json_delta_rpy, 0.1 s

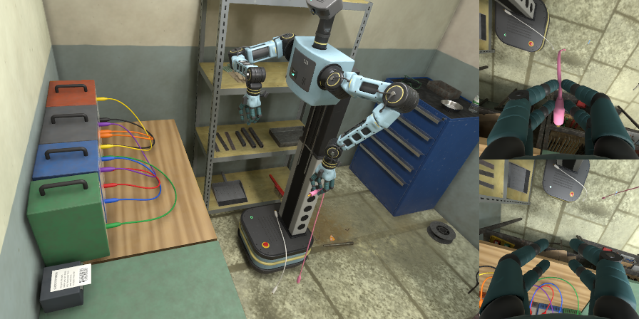R 368 50 1151, 0 -1 -100, -30 96 -1, 29, tips 19 -23 131, 19 23 131, -19 23 131, -19 -23 131. L 144 409 988, 1 0 -100, -30 95 0, 1, tips 19 10 129, 19 -7 130, -19 -12 131, -19 14 132. Base. Camera 966 1267 1916, -35 -72 -60, -93 34 13

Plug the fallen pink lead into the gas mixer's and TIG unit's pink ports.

{"left": {"grip": 0.00}}
